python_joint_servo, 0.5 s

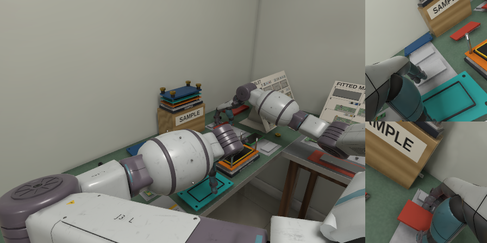R joints 64 44 -19 75 46 -68 2, 864 -518 888, 0 0 -100, 100 1 0, 50, tips 22 23 153, 33 93 155, 9 93 154. L joints 102 27 -95 123 -142 91 -83, 600 -62 917, 1 0 -100, -100 -1 -1, 118, tips 22 11 153, 34 -126 155, 9 -127 155. Torso joints 467. Base. Camera 151 390 1466, 69 -58 -44, -65 -76 -3
right.servo_j([1.110, 0.760, -0.329, 1.303, 0.798, -1.193, 0.040])
right.gripper.move(0.050)
right.move_thumb(0.022, 0.023, 0.153)
right.move_index(0.033, 0.093, 0.155)
right.move_middle(0.009, 0.093, 0.154)
left.servo_j([1.781, 0.478, -1.666, 2.138, -2.487, 1.592, -1.443])
left.gripper.move(0.118)
left.move_thumb(0.022, 0.011, 0.153)
left.move_index(0.034, -0.126, 0.155)
left.move_middle(0.009, -0.127, 0.155)
torso.move(0.467)
base.move(0.000, 0.000, 0.000)

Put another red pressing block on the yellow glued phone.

right.servo_j([1.048, 0.824, -0.331, 1.576, 0.777, -1.316, 0.212])
right.gripper.move(0.035)
right.move_thumb(0.023, 0.040, 0.150)
right.move_index(0.033, 0.084, 0.153)
right.move_middle(0.009, 0.083, 0.152)
left.move_index(0.034, -0.127, 0.155)
